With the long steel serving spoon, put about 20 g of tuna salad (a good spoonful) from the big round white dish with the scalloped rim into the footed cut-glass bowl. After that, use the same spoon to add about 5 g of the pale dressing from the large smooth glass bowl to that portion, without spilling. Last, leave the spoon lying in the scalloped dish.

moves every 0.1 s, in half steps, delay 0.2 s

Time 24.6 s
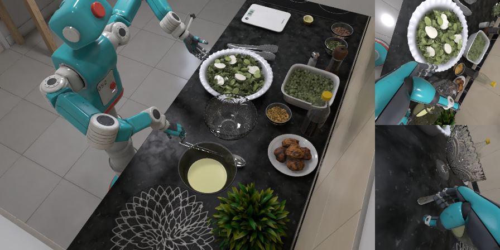C554 R479742409499600495599502516031t510511582i514551583m503551583r492551580l481552573e431677374 L510692474584507446492403476064t510508581i514431582m503430583r492430580l481431568e446658525

R509512494483458506500
R503508495488472503500
R502504498494486501500e506504509
hold
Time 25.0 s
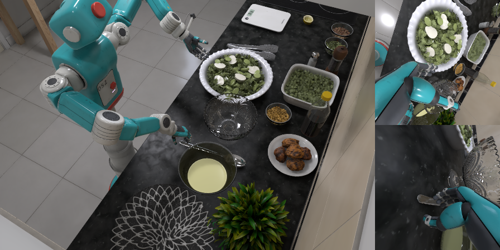C554 R483745407498598481586512550031t510511582i514551583m503551583r492551580l481552573e434677378 L510692474584507446492403476064t510508581i514431582m503430583r492430580l481431568e446658525

hold
hold
hold
hold
R494500499
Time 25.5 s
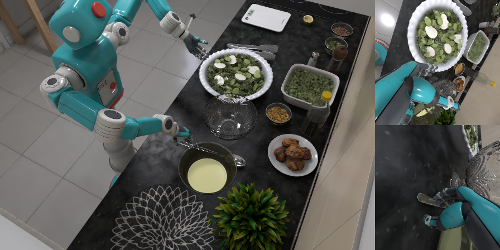C554 R484746407498598478582514555031t510511582i514551583m503551583r492551580l481552573e434678379 L510692474584507446492403476064t510508581i514431582m503430583r492430580l481431568e446658525

R492500500
hold
hold
hold
R496500501
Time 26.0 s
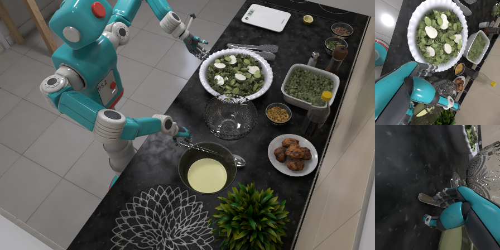C554 R483746407498598478582514555031t510511582i514551583m503551583r492551580l481552573e434678378 L510692474584507446492403476064t510508581i514431582m503430583r492430580l481431568e446658525

R496504501
R496508501
R496510499
R496510499e500518502
R496512499e498520500
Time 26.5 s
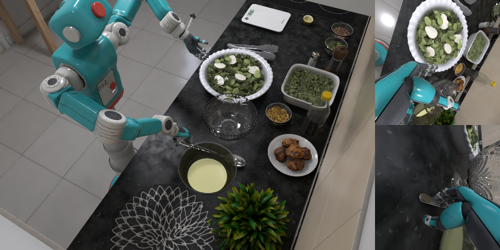C554 R483747407498598478582514555031t510511582i514551583m503551583r492551580l481552573e434679379 L510692474584507446492403476064t510508581i514431582m503430583r492430580l481431568e446658525

R496512499e498520500
R496510499
R496508501
R496508501
